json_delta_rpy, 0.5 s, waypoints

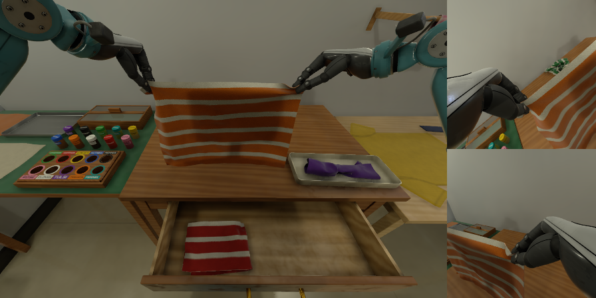R 583 -189 1151, -1 75 -67, 98 14 14, 0, tips 15 39 126, 22 50 126, 6 51 125. L 584 184 1152, 21 -21 -96, -96 14 -24, 0, tips 11 -42 124, 21 -48 125, 4 -51 127. Base. Head 0 42. Camera 176 0 1309, 74 0 -67, 0 -100 0

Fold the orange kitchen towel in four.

{"right": {"position": {"x": 0.0, "y": -0.1, "z": 0.0}, "thumb": {"thumb_x": 4.2, "thumb_y": 34.0, "thumb_z": -16.7}, "index": {"index_x": -3.8, "index_y": -21.5, "index_z": -10.8}, "middle": {"middle_x": -0.9, "middle_y": -10.5, "middle_z": -5.7}}, "left": {"position": {"x": 0.0, "y": 0.1, "z": 0.1}, "thumb": {"thumb_x": 7.2, "thumb_y": -28.3, "thumb_z": -13.7}, "index": {"index_x": -1.9, "index_y": 18.2, "index_z": -9.3}, "middle": {"middle_x": 1.3, "middle_y": 14.3, "middle_z": -7.7}}, "base": {"forward": 0.0, "left": -0.1, "turn_left": 0.0}}
